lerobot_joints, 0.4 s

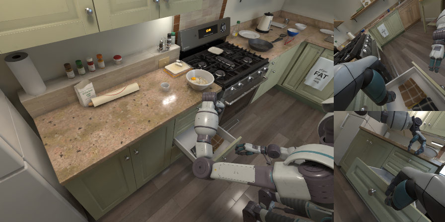R joints -2 30 -15 120 27 -11 -12, 444 -136 570, 45 25 -86, 75 42 52, 4, tips 21 46 153, 30 70 155, 6 70 155. L joints 78 21 -43 97 71 -86 -35, 700 -47 844, 1 0 -100, -2 100 0, 37, tips 21 -29 153, 30 -87 154, 6 -87 154. Torso joints 383. Base. Camera 224 844 1796, 54 -46 -71, -61 -79 4
{"right_j1.pos": -2.1, "right_j2.pos": 30.1, "right_j3.pos": -14.8, "right_j4.pos": 120.2, "right_j5.pos": 27.3, "right_j6.pos": -11.5, "right_j7.pos": -12.1, "right_grip.pos": 3, "right_thumb_x.pos": 21.3, "right_thumb_y.pos": 45.7, "right_thumb_z.pos": 153.4, "right_index_x.pos": 30.3, "right_index_y.pos": 69.7, "right_index_z.pos": 155.0, "right_middle_x.pos": 5.8, "right_middle_y.pos": 70.3, "right_middle_z.pos": 154.6, "left_j1.pos": 77.6, "left_j2.pos": 20.7, "left_j3.pos": -42.9, "left_j4.pos": 97.2, "left_j5.pos": 71.1, "left_j6.pos": -86.5, "left_j7.pos": -35.3, "left_grip.pos": 31, "left_thumb_x.pos": 21.2, "left_thumb_y.pos": -29.3, "left_thumb_z.pos": 153.3, "left_index_x.pos": 29.9, "left_index_y.pos": -86.8, "left_index_z.pos": 154.4, "left_middle_x.pos": 5.8, "left_middle_y.pos": -86.7, "left_middle_z.pos": 154.2, "t1.pos": 383.2, "forward.pos": 0.0, "left.pos": 0.0, "turn_left.pos": 0.0}

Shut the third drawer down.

{"right_j1.pos": -0.6, "right_j2.pos": 25.5, "right_j3.pos": -16.2, "right_j4.pos": 112.9, "right_j5.pos": 25.3, "right_j6.pos": -5.5, "right_j7.pos": -13.3, "right_grip.pos": 3, "right_thumb_x.pos": 20.9, "right_thumb_y.pos": 45.9, "right_thumb_z.pos": 152.8, "right_index_x.pos": 30.2, "right_index_y.pos": 69.9, "right_index_z.pos": 155.0, "right_middle_x.pos": 5.8, "right_middle_y.pos": 70.8, "right_middle_z.pos": 155.0, "left_j1.pos": 77.6, "left_j2.pos": 20.7, "left_j3.pos": -42.9, "left_j4.pos": 97.2, "left_j5.pos": 71.1, "left_j6.pos": -86.5, "left_j7.pos": -35.3, "left_grip.pos": 31, "left_thumb_x.pos": 21.3, "left_thumb_y.pos": -29.0, "left_thumb_z.pos": 153.4, "left_index_x.pos": 29.8, "left_index_y.pos": -86.9, "left_index_z.pos": 154.4, "left_middle_x.pos": 5.8, "left_middle_y.pos": -86.8, "left_middle_z.pos": 154.2, "t1.pos": 383.2, "forward.pos": 0.0, "left.pos": 0.1, "turn_left.pos": 0.0}
